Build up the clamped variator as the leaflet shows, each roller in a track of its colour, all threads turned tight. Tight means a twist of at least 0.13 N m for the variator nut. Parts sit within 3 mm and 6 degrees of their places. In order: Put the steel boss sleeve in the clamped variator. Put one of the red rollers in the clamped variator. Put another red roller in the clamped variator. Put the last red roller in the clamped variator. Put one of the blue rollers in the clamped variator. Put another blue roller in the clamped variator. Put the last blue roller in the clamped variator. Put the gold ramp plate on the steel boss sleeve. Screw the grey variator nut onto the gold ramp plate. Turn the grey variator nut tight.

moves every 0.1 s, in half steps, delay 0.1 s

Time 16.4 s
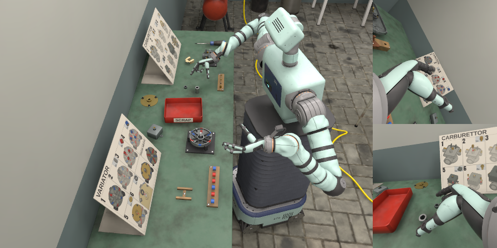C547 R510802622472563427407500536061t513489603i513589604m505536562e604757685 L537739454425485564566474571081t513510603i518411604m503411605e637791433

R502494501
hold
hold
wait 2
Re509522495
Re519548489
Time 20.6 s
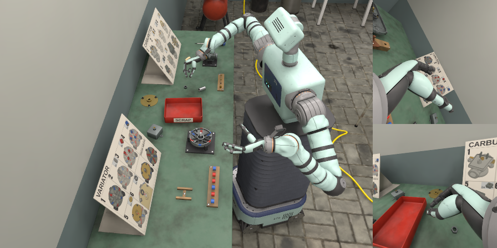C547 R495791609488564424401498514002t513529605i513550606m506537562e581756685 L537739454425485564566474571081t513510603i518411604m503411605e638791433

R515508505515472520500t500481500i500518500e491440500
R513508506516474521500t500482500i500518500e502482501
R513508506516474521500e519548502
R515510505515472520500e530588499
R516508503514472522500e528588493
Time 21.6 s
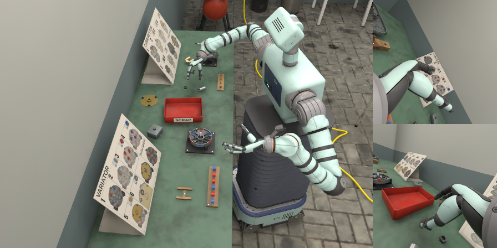C547 R503798612495580441417464458042t513502605i513577606m506537562e588771683 L537739454425485564566474571081t513510603i518411604m503411605e638791433

R515508505515474520500
R515508505515474520500
R516508503515472520500
R516508503515472520500
R515508505516474521500
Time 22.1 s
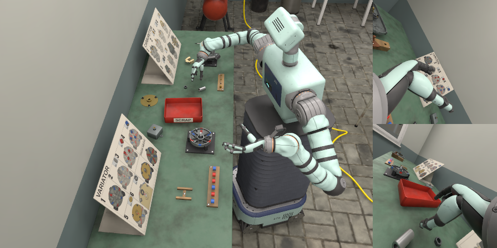C547 R507801614492587450440456433042t513502605i513577606m506537562e589778680 L537739454425485564566474571081t513510603i518411604m503411605e638791433

R515508505516474521500
R515508505515472520500
R516508503515472520500
R516508503515474520500
R517508506515474520500
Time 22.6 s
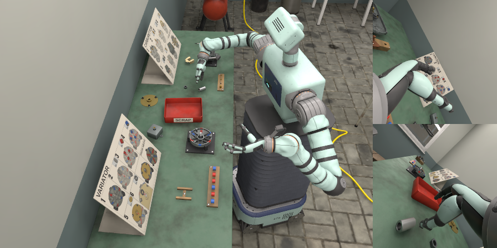C547 R510805615485591461469458415042t513502605i513577606m506537562e589782679 L537739454425485564566474571081t513510603i518411604m503411605e638791433

R517508506515474519500
R516510503515472519500
R516510503515472520500
R517508506515474520500
R517508506515474520500
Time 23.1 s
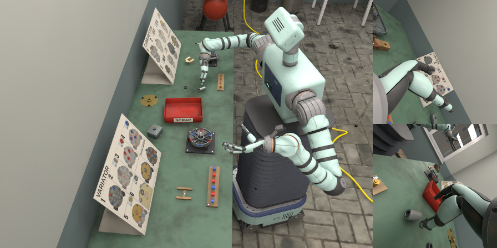C547 R514808617476592469500468405042t513502605i513577606m506537562e589783678 L537739454425485564566474571081t513510603i518411604m503411605e638791433

R516510503515474520500
R516510503515472520500
R517508506516472521500
R517508506516474521500
R517510506515474520500
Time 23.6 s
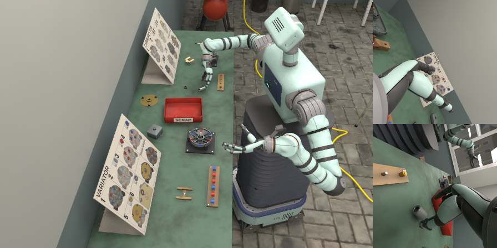C547 R518812619464590474530485406042t513502605i513577606m506537562e590783678 L537739454425485564566474571081t513510603i518411604m503411605e638791433

R515510505515474520500
R512506503511482514500
hold
hold
R493512497t500499500
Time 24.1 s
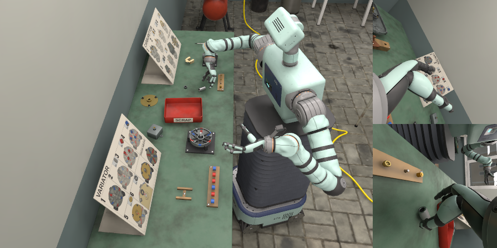C547 R521814620456586476548500412042t513502605i513577606m506537562e592784678 L537739454425485564566474571081t513510603i518411604m503411605e638791433

R486528493t500505500i500495500
R487528494t500510500i500489500
R494522495501500498500
R497512496t500509500i500490500
Rt500508500i500488500
